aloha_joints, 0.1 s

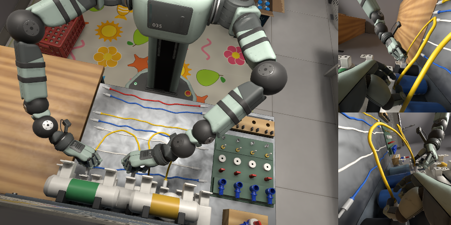R joints 103 35 27 75 -28 -27 -111, 626 -172 95, 47 24 -85, 0 96 27, 9, tips 14 24 90, 15 55 91, 6 36 62, -8 34 55. L joints 105 21 52 82 -1 -11 -109, 628 -23 165, 47 -22 -85, 0 97 -25, 8, tips 15 -24 90, 15 -54 92, 6 -37 60, -8 -34 53. Torso joints 725. Base. Camera 755 37 956, -41 3 -91, -16 98 10
[1.837, 0.369, 0.910, 1.426, -0.010, -0.199, -1.902, 0.10, 0.015, -0.024, 0.090, 0.015, -0.054, 0.092, 0.006, -0.037, 0.060, -0.008, -0.034, 0.053, 1.805, 0.616, 0.471, 1.305, -0.496, -0.472, -1.934, 0.11, 0.014, 0.024, 0.090, 0.015, 0.055, 0.091, 0.006, 0.036, 0.062, -0.008, 0.034, 0.055, 0.725, 0.000, 0.000, 0.000]

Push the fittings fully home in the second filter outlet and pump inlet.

[1.835, 0.369, 0.910, 1.424, -0.011, -0.201, -1.902, 0.11, 0.015, -0.024, 0.090, 0.014, -0.054, 0.092, 0.006, -0.037, 0.062, -0.008, -0.034, 0.055, 1.803, 0.618, 0.471, 1.306, -0.498, -0.470, -1.936, 0.11, 0.014, 0.024, 0.090, 0.014, 0.054, 0.091, 0.006, 0.037, 0.062, -0.008, 0.034, 0.055, 0.725, 0.000, 0.000, 0.000]
